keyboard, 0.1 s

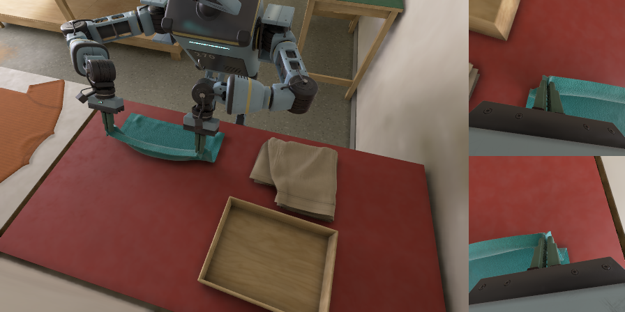R -470 717 568, -13 87 -47, -96 0 27, 4. L -124 718 471, -14 87 -47, -96 0 28, 4. Base. Camera 833, 0 85 53, 100 0 0

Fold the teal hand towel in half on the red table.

R> x4 L> x4 B -20 -1 0.0
